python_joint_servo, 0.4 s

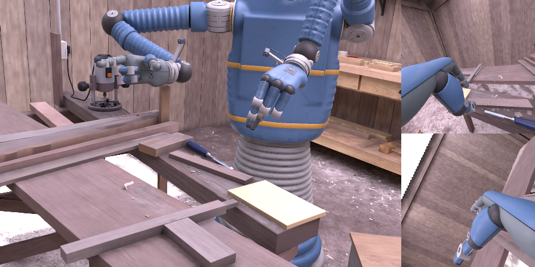R joints 73 78 71 140 -33 100 24, 601 -499 278, 99 10 12, 10 -99 -2, 110, tips 26 -18 196, 27 167 197, 10 70 120, -19 64 107. L joints 137 -13 22 115 5 40 15, 698 -77 159, 28 -38 -88, -94 7 -33, 34, tips 27 -33 198, 27 -117 200, 11 -70 120, -18 -64 107. Torso joints 232. Camera 1968 -20 510, -94 -16 -30, -18 98 5
right.servo_j([1.281, 1.370, 1.234, 2.435, -0.571, 1.741, 0.421])
right.gripper.move(0.110)
right.move_thumb(0.026, -0.018, 0.196)
right.move_index(0.027, 0.167, 0.197)
right.move_middle(0.010, 0.070, 0.120)
right.move_ring(-0.019, 0.064, 0.107)
left.servo_j([2.398, -0.232, 0.376, 2.012, 0.085, 0.693, 0.266])
left.gripper.move(0.034)
left.move_thumb(0.027, -0.033, 0.198)
left.move_index(0.027, -0.117, 0.200)
left.move_middle(0.011, -0.070, 0.120)
left.move_ring(-0.018, -0.064, 0.107)
torso.move(0.232)

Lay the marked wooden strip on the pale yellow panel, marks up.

right.servo_j([1.282, 1.371, 1.234, 2.436, -0.573, 1.739, 0.421])
right.move_thumb(0.026, -0.017, 0.196)
right.move_middle(0.011, 0.070, 0.119)
right.move_ring(-0.019, 0.064, 0.106)
left.servo_j([2.429, -0.434, 0.394, 1.835, 0.418, 0.448, -0.122])
left.move_thumb(0.027, -0.034, 0.197)
left.move_middle(0.011, -0.071, 0.119)
left.move_ring(-0.018, -0.064, 0.106)
